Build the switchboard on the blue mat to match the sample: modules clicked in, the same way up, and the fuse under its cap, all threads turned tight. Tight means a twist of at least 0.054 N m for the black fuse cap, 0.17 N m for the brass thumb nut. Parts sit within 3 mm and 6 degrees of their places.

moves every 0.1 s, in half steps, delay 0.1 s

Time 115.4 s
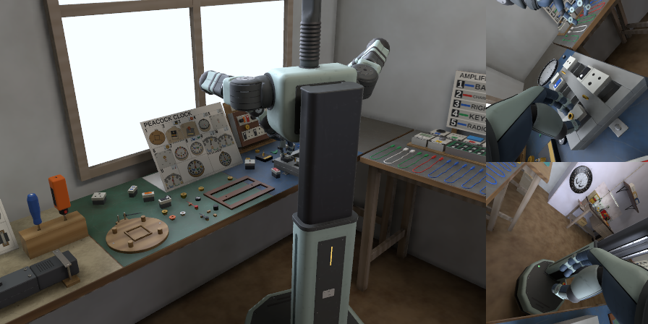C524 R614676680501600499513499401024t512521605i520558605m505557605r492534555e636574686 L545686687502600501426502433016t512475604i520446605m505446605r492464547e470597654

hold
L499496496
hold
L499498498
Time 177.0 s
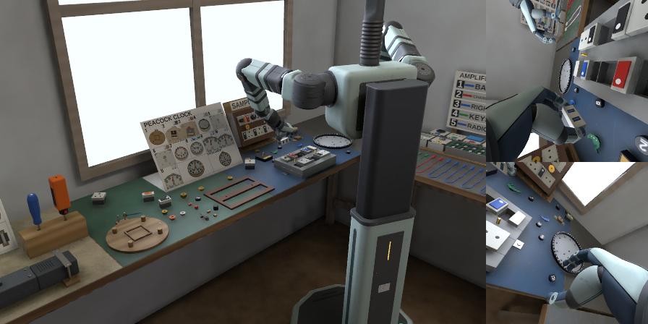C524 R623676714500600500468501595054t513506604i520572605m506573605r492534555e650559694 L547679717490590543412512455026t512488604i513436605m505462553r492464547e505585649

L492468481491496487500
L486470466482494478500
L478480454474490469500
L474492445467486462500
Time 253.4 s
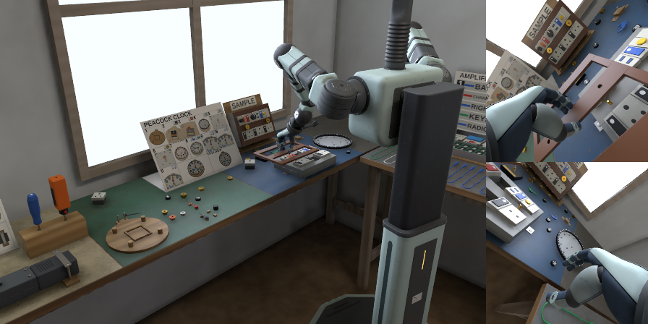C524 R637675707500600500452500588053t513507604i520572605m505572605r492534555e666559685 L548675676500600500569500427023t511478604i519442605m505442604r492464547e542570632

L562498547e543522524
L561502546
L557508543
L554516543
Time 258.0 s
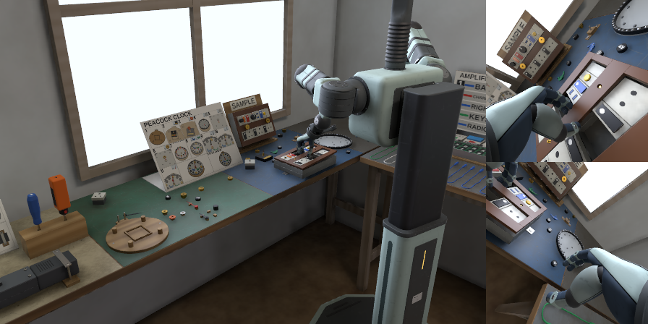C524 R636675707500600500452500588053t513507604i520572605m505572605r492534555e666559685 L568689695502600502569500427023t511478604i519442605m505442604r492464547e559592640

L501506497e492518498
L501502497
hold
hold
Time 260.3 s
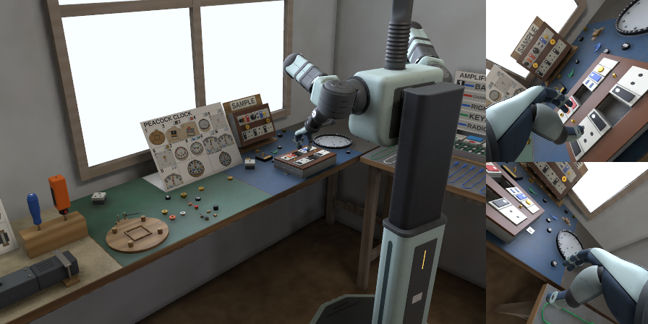C524 R636675707500600500452500588053t513507604i520572605m505572605r492534555e666559685 L563676678501600502563501423036t512485604i520436605m505437605r492466552e545577634

L437494391498516501500
R499498498 L419498408498516501500e401484434
L405500422498514501500r500500501e384490410
L396500433498514501500
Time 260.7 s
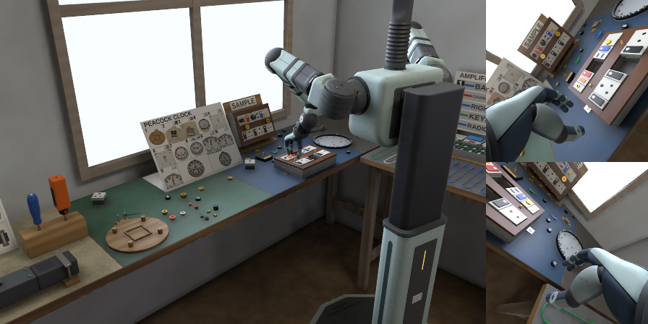C524 R636675707500600500452500588053t513507604i520572605m505572605r492534555e666559685 L546675658500600501554501416036t512486605i520437606m505437605r492466555e525572620

L408498447498512501500
L433498463500510500500
L465498481500506500500
L488498494
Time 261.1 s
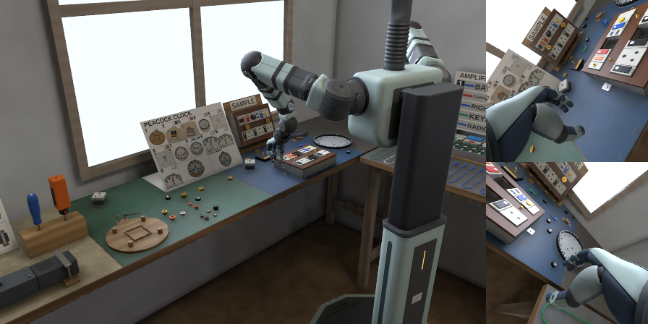C524 R636675707500600500452500588053t513507604i520572605m505572605r492534555e666559685 L531675649500600501548500412036t512486605i520437606m505437605r492466555e510572601

hold
hold
hold
hold
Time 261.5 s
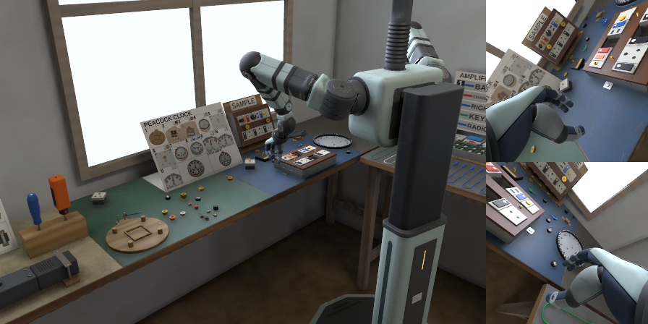C524 R636675707500600500452500588053t513507604i520572605m505572605r492534555e666559685 L531675650500600500548500412036t512486605i520437606m505437605r492466555e510571601

hold
L501500497
hold
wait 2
B501502500
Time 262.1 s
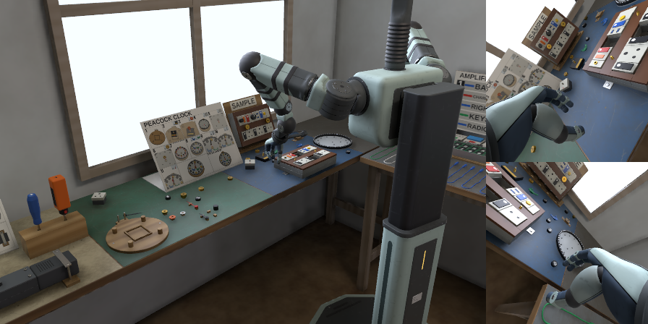C524 R636675707500600500452500588053t513507604i520572605m505572605r492534555e666559685 L531675650500600500548500412036t512486605i520437606m505437605r492466555e510572601

B503508500
B506517501
B509527502
B512536502
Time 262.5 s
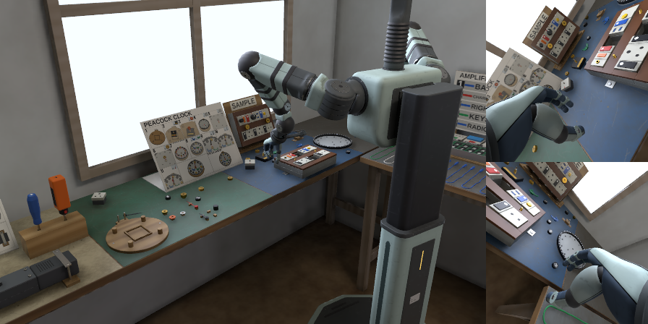C524 R632676706500600500452500588053t513507604i520572605m505572605r492534555e659559683 L527675649500600500548500412036t512486605i520437606m505437605r492466555e503572599

B515544502
B517550502
B519556503
B521561503
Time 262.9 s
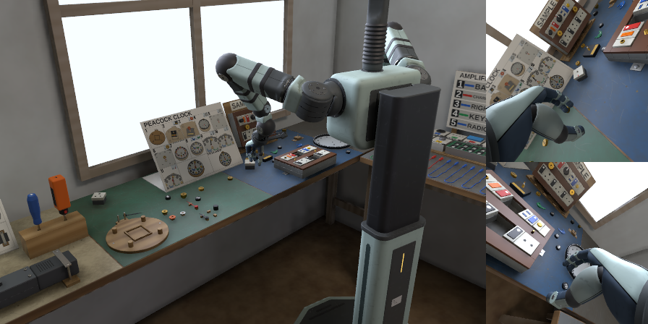C524 R610675703500600500451500587053t513507604i520572605m505572605r492534555e636559680 L505675644500600500549500413036t512486605i520437606m505437605r492466555e481572594

B522564503
B522566503
B523567504
B523565504
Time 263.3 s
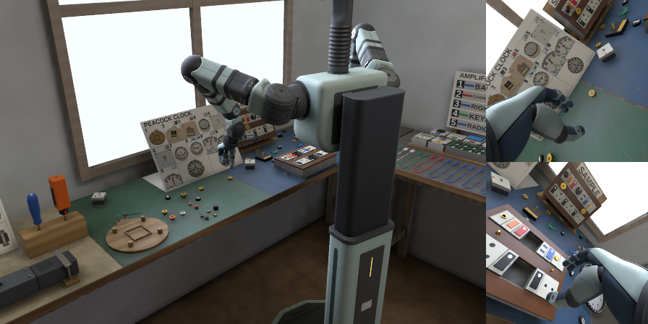C524 R580675697500600500451500587053t513507604i520572605m505572605r492534555e606559675 L476675638500600500550500413036t512486605i520437606m505437605r492466555e452572588

B522563503
B520560503
B519555502
B517549502
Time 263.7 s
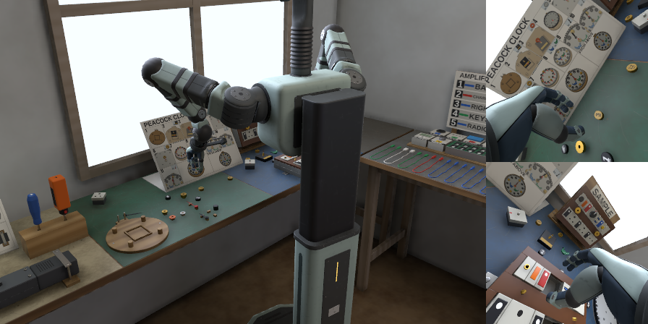C524 R551675692500600500450500586053t513507604i520572605m505572605r492534555e579559670 L448675632500600500550500414036t512486605i520437606m505437605r492466555e425572582

B514542502
B512534502
B509526502
B506517501
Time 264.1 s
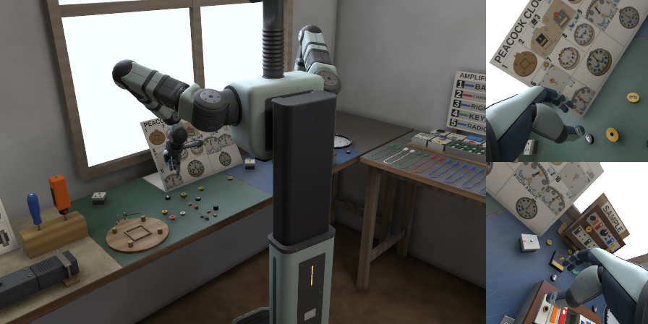C524 R532675688500600500449500586053t513507604i520572605m505572605r492534555e563559667 L429675627500600500551500414036t512486605i520437606m505437605r492466555e409571578

hold
hold
hold
hold
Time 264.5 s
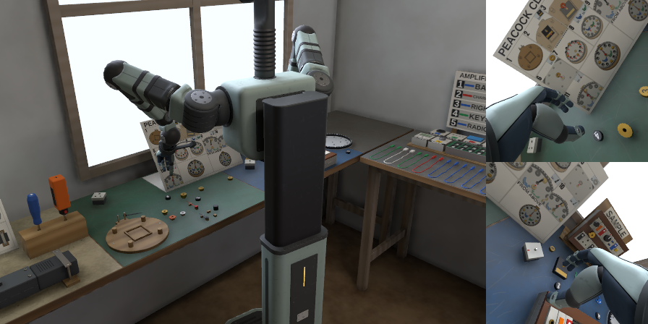C524 R530675688500600500449500586053t513507604i520572605m505572605r492534555e561559667 L427675627500600500551500414036t512486605i520437606m505437605r492466555e407571578

hold
hold
R493498497500484500500t500497500i500503500m500503500 L481500496500504500500t500503500i500496500m500497501
R490498500500464500500 L461498493500508500500t500506500i500493500m500493501
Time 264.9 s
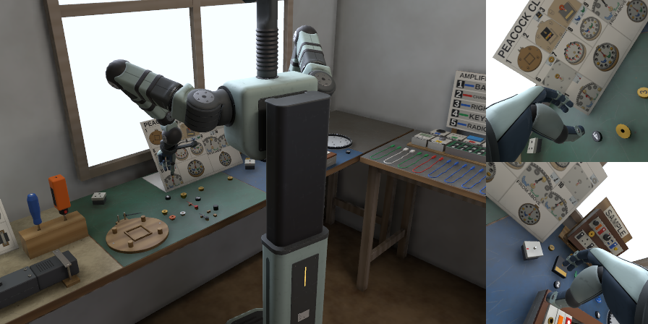C524 R529675688500600500448500586053t513507604i520572605m505572605r492534555e561559667 L427675627500600500551500414036t512486605i520437606m505437605r492466555e406572576

R481496504500438500500 L428498487500514500500t500509500i500490500m500490500
R471496503500414500500 L400498482500520500500t500508500i500492500m500492500
R463496503501400502500 L377500480502524499500
R462498504501394502500 L370500480503528501500
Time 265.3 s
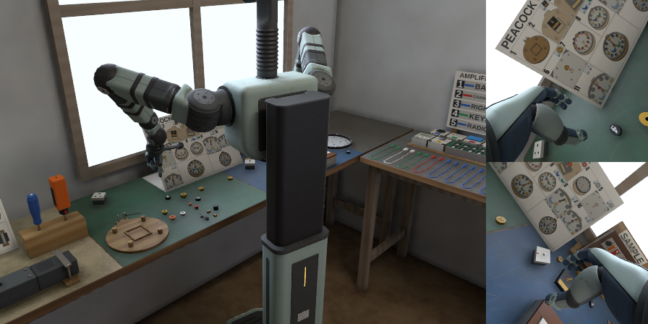C524 R525675689500600500413501549058t513504604i520574605m505575605r492534555e564562668 L410675624500600500541499409055t512494605i520427606m505427605r492466555e400573556

R463498506502392499500 L370500480501528502500e489520442
R465500505500392500500 L373500481500526500500
R465502505500394500500 L374506480500526500500
R465508502500394500500 L380514481500526500500
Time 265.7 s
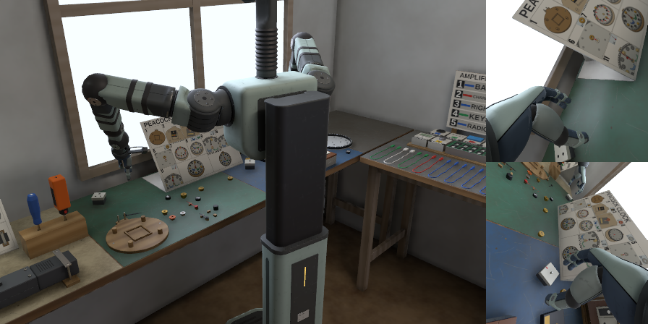C524 R516675690500600500404500473058t513504604i520574605m505575605r492534555e554569670 L381676620501600500522500402057t512496605i520426606m505426605r492466555e398578548

R465518502500394500500 L393532482500522500500
R465530502500394500500 L408546486500518500500
R466540504500396500500 L434544489501514502500
R470540506500404500500 L461530493501508502500
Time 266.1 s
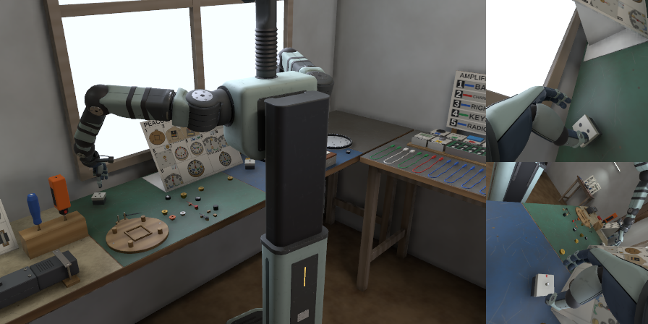C524 R508680691500600500452500412058t513504604i520574605m505575605r492534555e542589672 L359684617501600500506500400057t512496605i520426606m505426605r492466555e398591556

R481530504500428500500 L482514495
R491518501502454499500
R497508499502478499500
R501502497500492500500
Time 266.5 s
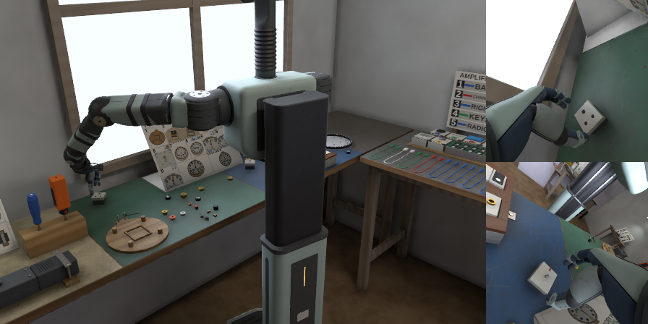C524 R503686692500600500498500400058t513504604i520574605m505575605r492534555e536605669 L355687617501600500504500400057t512496605i520426606m505426605r492466555e398594557

hold
hold
hold
hold
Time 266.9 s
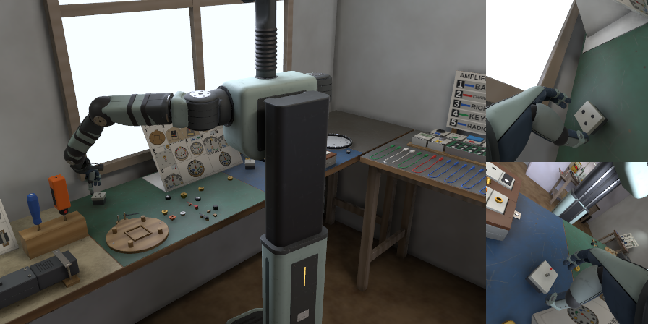C524 R503686692500600500499500400058t513504604i520574605m505575605r492534555e536606669 L355687617500600500504500400057t512496605i520426606m505426605r492466555e398595557

R506498498 L506496498
R508498497 L507494500
hold
hold
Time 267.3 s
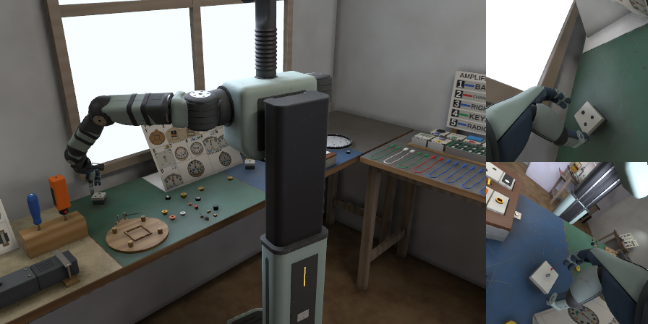C524 R504686692500600500499500400058t513504604i520574605m505575605r492534555e537605669 L356686617500600500504500400057t512496605i520426606m505426605r492466555e398594557

R503498498 L504498499500502500500
hold
R505500497
R511506495
R515514494
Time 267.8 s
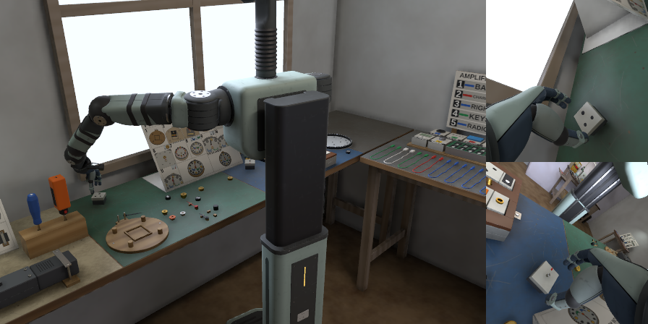C524 R504687692500600500499500400058t513504604i520574605m505575605r492534555e537605669 L356687617501600500503500400057t512496605i520426606m505426605r492466555e398594557

R517520493
R514524493
R510528493
R507526495 L502496499
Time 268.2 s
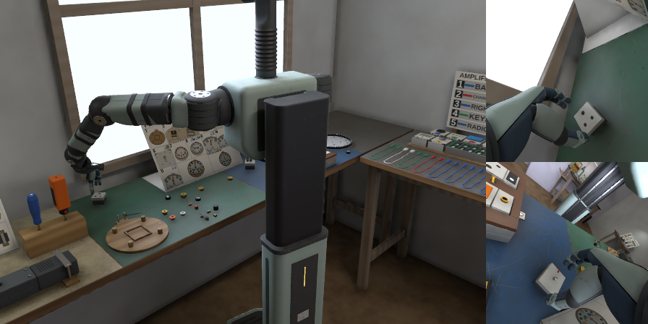C524 R507691692500600500499500400058t513504604i520574605m505575605r492534555e538609668 L356687617501600500503500400057t512496605i520426606m505426605r492466555e398594557

R505522497
R503514498
hold
hold
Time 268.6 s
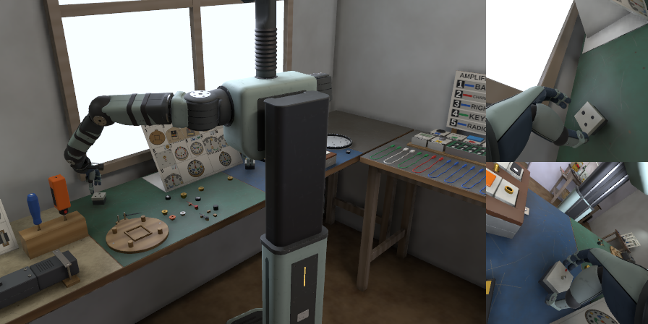C524 R507696692500600500499500400058t513504604i520574605m505575605r492534555e538613667 L356686617501600500503500400057t512496605i520426606m505426605r492466555e398594557

Rt500502500i500498500m500499500
Rt500506500i500495500m500495500
Rt500509500i500491500m500492500
Rt500505500i500495500m500490500
Rt500505500i500495500m500495500
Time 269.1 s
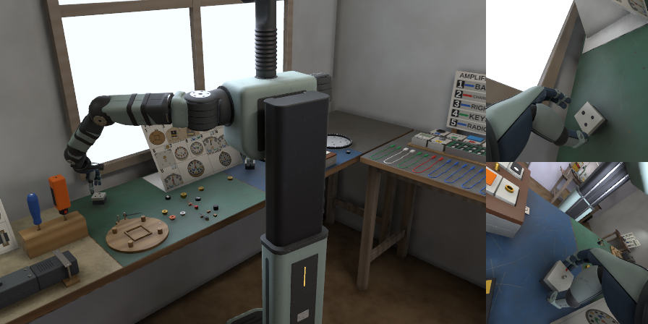C524 R507696692500600500499500400046t513510604i520568605m505569605r492534555e538613667 L356686617501600500503500400057t512496605i520426606m505426605r492466555e398594557

Rt500499500i500495500m500495500
Rt500511499i500495500
Rt501525495i499490499m500490498r500500498
Rt503537488i498485496m500486495
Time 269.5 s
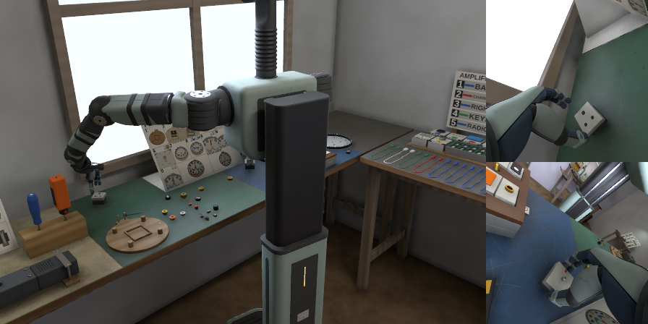C524 R507696692500600500499500400041t513511604i520565605m505565605r492534555e538613667 L356686617501600500503500400057t512496605i520426606m505426605r492466555e398594557

R503486498t503534489i498484496m500485495r500500498
R503468498t504535488i498481495m499481494r500500498
R503436498501498502500t503533489i499481496m499481494r500500498
R504412495t503530491i499483496m499483495r500500498
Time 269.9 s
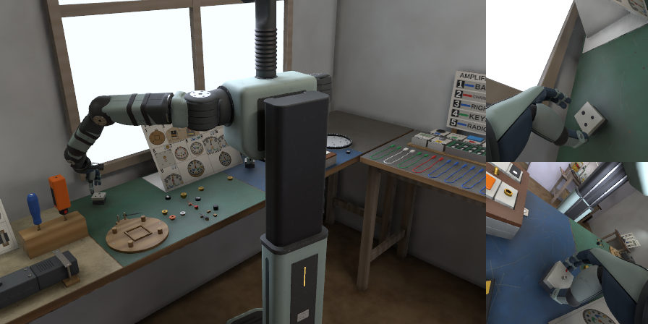C524 R507691692500600500499500400039t513514604i519565605m505565605r492534552e537606669 L356686617501600500503500400057t512496605i520426606m505426605r492466555e398594557

R504416495t502525493i499486497m500487496r500500498
R504438495t501520495i499489498m500489497r500500498
R502468496t501516497i499491499m500491498r500500498
R503488498t501514498i500492499m500493498r500500498
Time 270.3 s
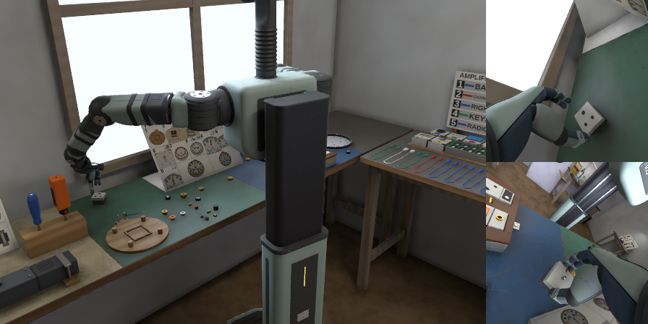C524 R507676691500600501500501400040t513513604i520565605m505565605r492534550e537593670 L356686617501600500503500400057t512496605i520426606m505426605r492466555e398594557

Rt501515498m500492498r500501498
Rt501519497i499491499m500491498
Rt502527494i499487498m500488497 L504498499
Rt502530492i498485497m500486496r500501499 L508502497
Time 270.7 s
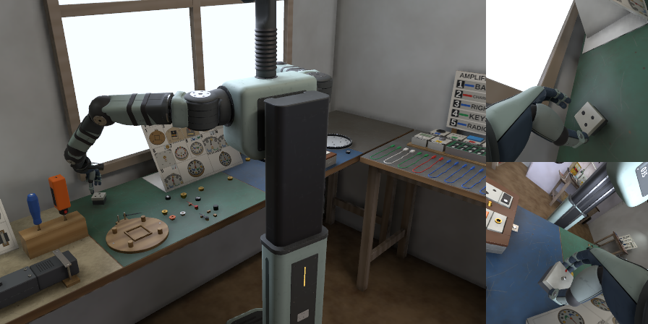C524 R507676692500600500500500400040t513513605i520565605m505565605r492535548e537593670 L356686617501600500503500400057t512496605i520426606m505426605r492466555e398594557

L511506498500498500500
Rt502528492i498486497 L513512498
Rt502527493m499487496 L516518499498498501500
Rt502525494i499487498 L513524498
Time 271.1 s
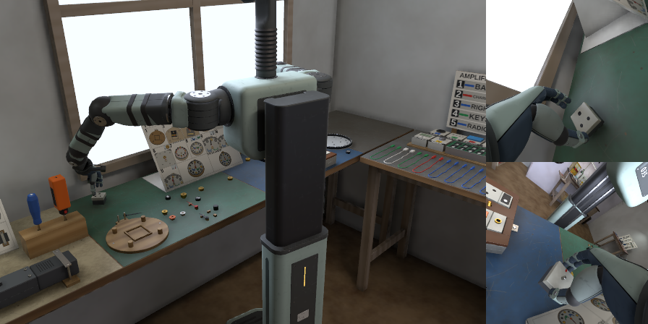C524 R507676692500600500500500400039t513513605i519565605m505565605r492536547e537593670 L358690617500600500505500400057t512496605i520426606m505426605r492466555e398595558

Rt502524495i499488498m499488497 L506524498
Rt502522495i500489498m500489497 L504522499
Rt501520496m500490498 L504516499
Rt501519496i499490498
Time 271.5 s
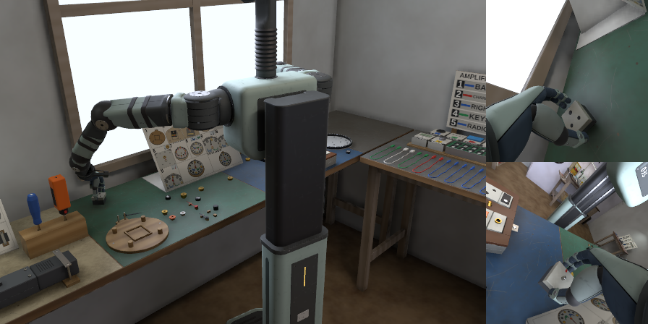C524 R507676692500600500500500400040t513513605i520565605m505565605r492536547e537593670 L358695617500600499505499400057t512496605i520426606m505426605r492466555e398599559

L502500499
Rm500491497 Lt500499500m500501500
Rt501522495i499489498m500489497 Lt500496500i500503500m500505500
Rt502525494i499487498m500488496 Lt500492500i500507500m500508500
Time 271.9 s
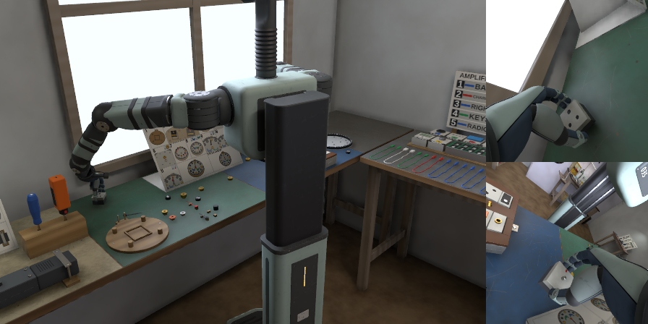C524 R507676692500600500500500400040t513513604i520565605m505565605r492536547e537593670 L358695617500600499505499400055t512495605i520426606m505427606r492466555e398600559

Rt502527493m500487496 Lt500490500i500510500m500510500
Lt500496500i500506500m500505500
Rt502526494 Lt500501500i500504500m500501500
Rt502525494 Lt500496499m500503499
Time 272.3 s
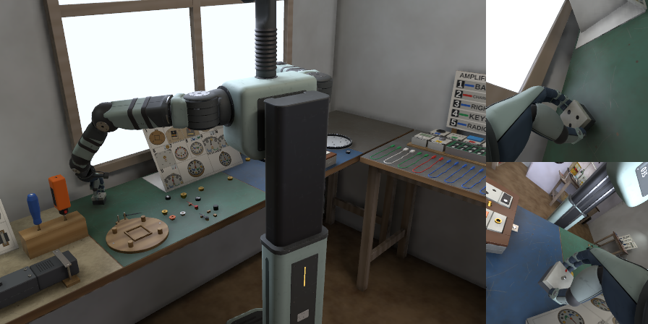C524 R507676692500600500500500400039t513513605i520565605m506565605r492536547e537593670 L358695617500600499505499400043t512490605i520434606m505434606r492466555e398600559

Lt502480496i499509498m500510497r500499498
Rt501523495i499489498m499489497 Lt503468491i498514496m500515495r500500497
Rt501522495 Lt503465489i498517496m500517494
Rt501521495i499490498m499490497 L503496498t503465489i499519496m500519494r500500498
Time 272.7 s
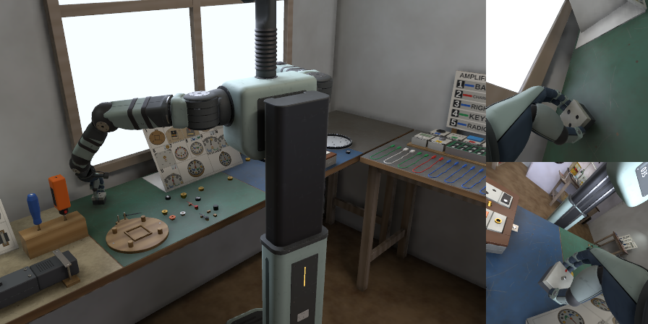C524 R507676692500600500500500400040t513513605i520565605m505565605r492536547e537593670 L358695617500600499505499400039t513487604i519435605m505435605r492466553e398600559

Rt501521496 L503484498i499519496r500500498
L504466499t503468490i498517496m499517495r500500498
Rt502524495i499488498m500489497 L503438501t502472492i498514497m499514496r500500498
Rt502525494m500488497 L502416499t501478495i499510498m499511497r500500498
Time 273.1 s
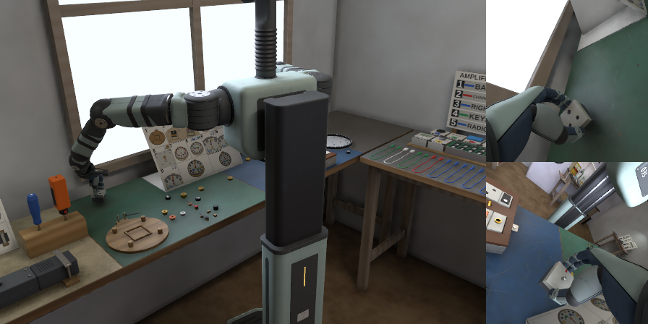C524 R507676692500600500500500400040t513512605i520565605m505565605r492536547e537593670 L358689617500600500505500400039t513487604i520436605m505436605r492466550e398593557

Rt502526494 L503420498t501483497i500508499m500509498r500500498
L503440498t501485498i499507499m500508499r500499498e501464480
L504466499500500500500t501486498i499506499m500507498e500484490
hold
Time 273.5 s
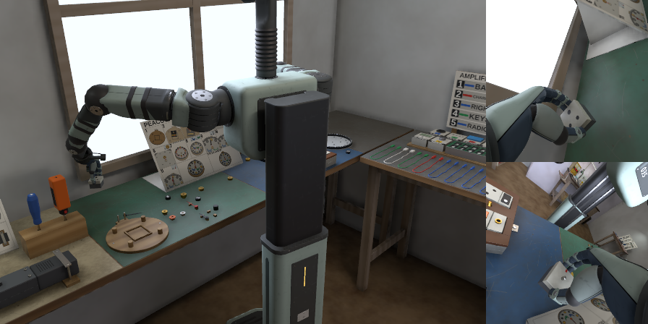C524 R507676691500600500500500400040t513513605i520565605m505565605r492536547e537593670 L358676616500600500505500400040t512488604i520436605m505436605r492465548e398584553

Lt501480497i499509499m500509498r500499499
Lt502472494i499513498m499513497
R505498497500502500500t501524494 Lt503468491i499515497m499516495
R513486498500514500500 Lt502470492
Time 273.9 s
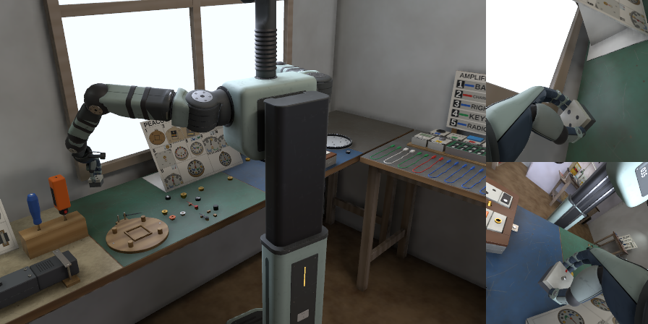C524 R507676692500600500499500400040t513513605i520565605m505565605r492536547e537593670 L358676617500600500505500400039t513487605i520435605m505435606r492464547e398584553

R524472500500528500500 Lt502472492i499514497m500515495
R545448505500552500500 Lt502474493i499513497m500514496
R562430508500576500500 Lt502477495i499512498m500512497
R573428510501592502500e575388492 Lt501479496i499510498m500511497
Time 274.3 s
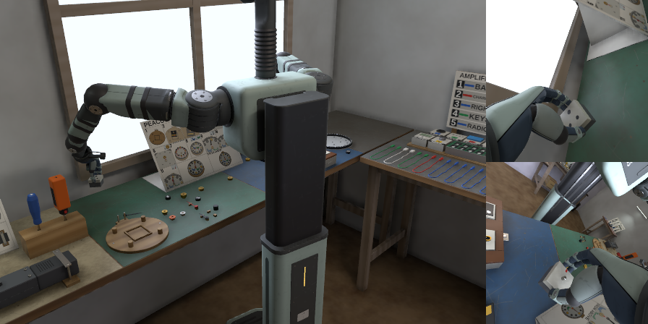C524 R515666693500600500463501407039t513513604i520565605m505565605r492536547e545577671 L358676617500600500505500400039t513488604i520436605m505436605r492464547e398584553

R577440510500598500500 L503496498t501481496i499509498m500510497
R579462509498600501500 Lt501483497i499508499m500509498
R578482511498600501500 Lt501484497
R577498513498600501500 Lt501480496i499509498m499510497
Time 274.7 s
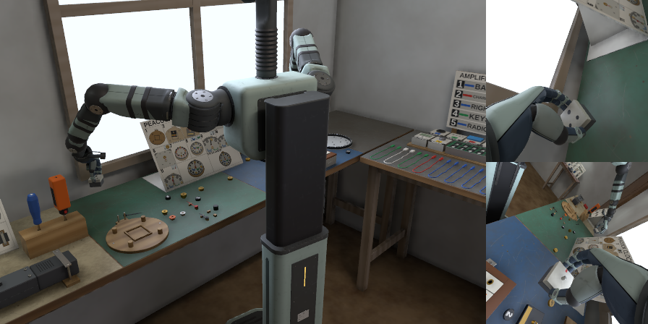C524 R533657696500600500406500465039t513513604i520565605m505565605r492536547e562559667 L358676617500600500505500400040t513488604i520435605m506435606r492464547e398584553

R577506513500600500500 Lt502478495i499511498m499511496
R577526513500598500500 Lt502475494i499512498m499513496
R577550513501598502500 Lt502473493i499513498m500513496
R574574512501596502500 Lt502472493m500514496
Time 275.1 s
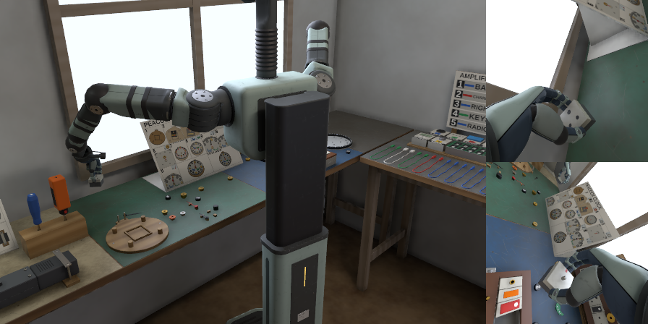C524 R547663698499600500404499528039t513513604i520565605m505565605r492536547e575556663 L358676616500600500505500400039t513488604i520436605m505436605r492464547e398584553

R568586511500588500500 Lt502473493
R553574510500568500500 Lt502474494m500513497
R536550507502546499500 Lt502477495i499511498m500512497
R518524502502522499500 Lt501478496i499510498m499511497
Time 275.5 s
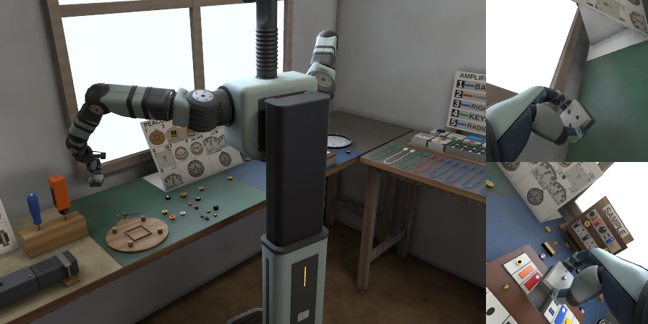C524 R558678701500600501431499572039t513513604i520565605m505565605r492536547e582565666 L358676617500600500505500400039t513488604i521436605m506436605r492464547e398584553

Lt501480496i499509498m499510497
Lt501482497i499509499
R500498500500500500500 Li499508499m500509498
Lt502479496i499509498m500510497
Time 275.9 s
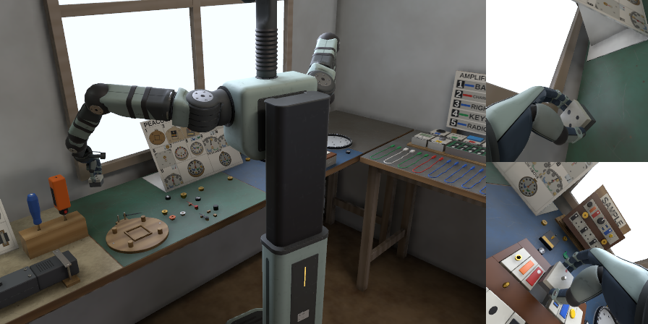C524 R559679701500600501433499574039t513513604i520565605m505565605r492536547e583566667 L358676617500600500505500400040t512488604i520436605m505436605r492464547e398584553

Lt502477495i499510498m500511497
Lt502476495i499511498m500512497
Lt502474494i499512498m500513496
R501498497 Lt502473493
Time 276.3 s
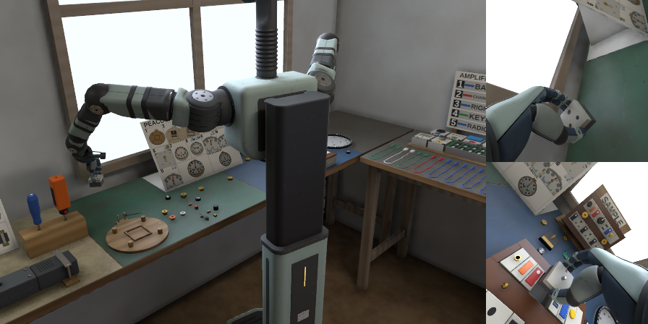C524 R559679701500600501433499574039t513513604i520565605m505565605r492536547e583566667 L358676617500600500505500400039t513488604i520436605m506436605r492464547e398584553

R499500498 Lm499513496
R499500498 Lt502474494
hold
Lt502477495i499511498m500512497
Lt502479495i499510498m500511497
